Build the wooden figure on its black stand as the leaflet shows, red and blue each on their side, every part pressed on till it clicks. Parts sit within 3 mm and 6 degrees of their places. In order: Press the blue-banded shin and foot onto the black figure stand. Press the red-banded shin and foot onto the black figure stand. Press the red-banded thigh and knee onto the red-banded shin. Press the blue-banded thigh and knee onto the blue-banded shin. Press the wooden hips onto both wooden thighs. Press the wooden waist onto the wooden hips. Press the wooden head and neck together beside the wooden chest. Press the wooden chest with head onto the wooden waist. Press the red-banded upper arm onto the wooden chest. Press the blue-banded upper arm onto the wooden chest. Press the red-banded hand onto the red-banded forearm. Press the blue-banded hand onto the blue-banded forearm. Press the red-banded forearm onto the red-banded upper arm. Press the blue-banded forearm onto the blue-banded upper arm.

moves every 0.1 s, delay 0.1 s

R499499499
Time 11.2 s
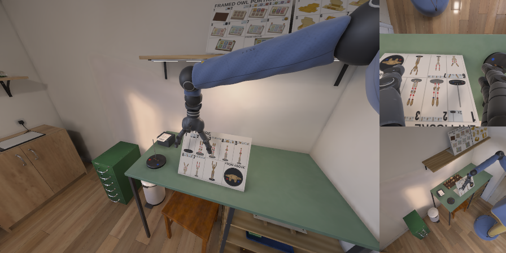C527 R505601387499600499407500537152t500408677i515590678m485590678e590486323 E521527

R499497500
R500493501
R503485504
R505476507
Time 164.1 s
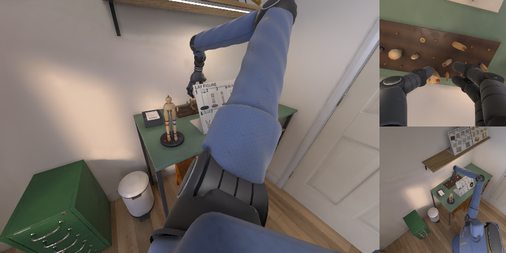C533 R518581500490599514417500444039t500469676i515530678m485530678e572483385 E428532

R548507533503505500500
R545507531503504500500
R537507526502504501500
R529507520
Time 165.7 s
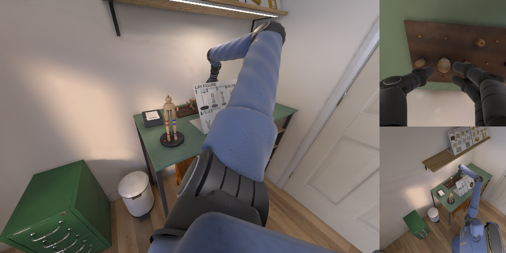C533 R545597519490598518412500452039t500469676i515530678m485530678e574497393 E428532

R500508498
R500502498
hold
hold
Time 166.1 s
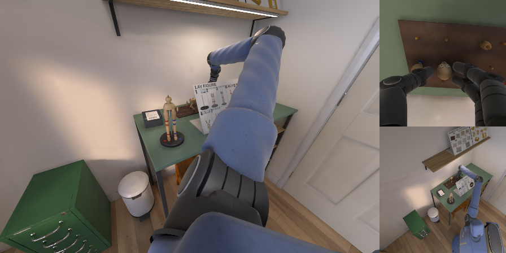C533 R545601519490598518412500452039t500469676i515530678m485530678e575498393 E428532

hold
Rt500505500i500495500m500495500
hold
Rm500495500
R501497498t500505500i500495500m500495500
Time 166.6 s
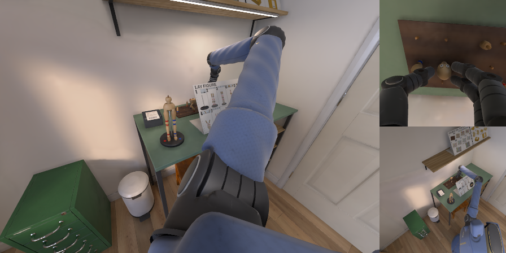C533 R545601519490598518412500452030t500473676i515526678m485526678e575498393 E428532

Rt500505500i500495500m500495500
R500498498t500505500m500495500
Rt500505500i500495500m500495500
Rt500502499i500498499m500498499
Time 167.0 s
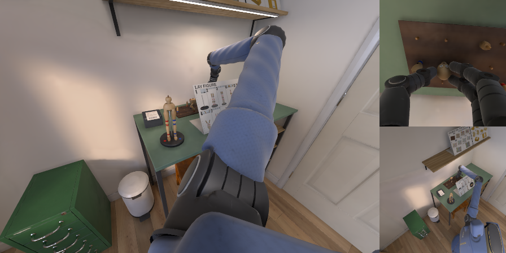C533 R545601519490598518412500452022t500477677i515522678m485522678e575498393 E428532

Rt500509497i500493498m500494498
Rt500515494i500489496m500489496
Rt500517493i500487495m500487495
Rt500517493i500486495m500486495
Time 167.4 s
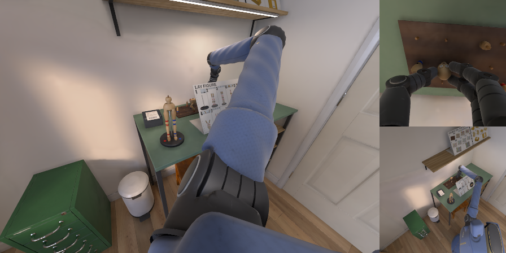C533 R545601519490598518412500452019t500479676i515521678m485521678e575498393 E428532

R500497499
R500494499m500487496
R500489498501501500500
R499482495
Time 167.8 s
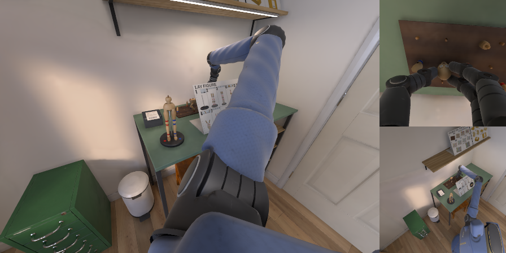C533 R545599519490598519412500452019t500479676i515521678m485520678e575497392 E428532

R497475490
R492474480500501500500
R486477470500502500500
R482483462
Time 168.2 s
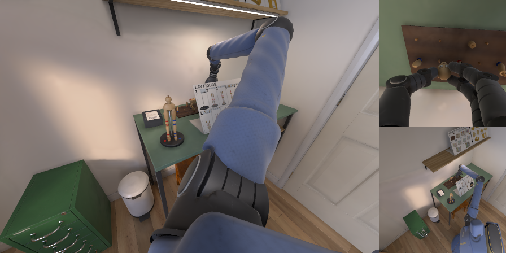C533 R541590512491598519411501454019t500479676i515521678m485520678e579490386 E428532

R482488461499502501500
R485497467499502501500e511496490
R489505476
R493510486
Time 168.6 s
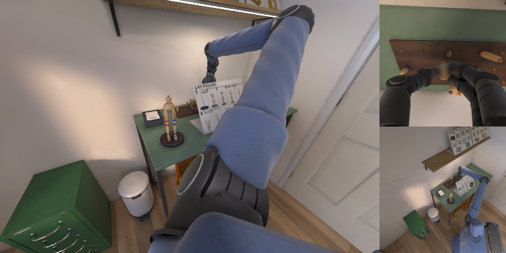C533 R535588499491598520410501456019t500479676i515521678m485520678e585487380 E428532

R496509493
hold
R499500498
hold
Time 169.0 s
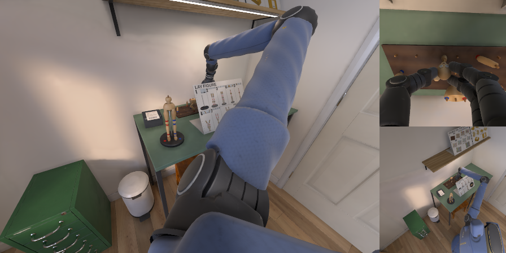C533 R534591497491598519410500456019t500479676i515521678m485520678e586488379 E428532

hold
R501502499499502501500
R501506499
R500507499499502501500
R500505498
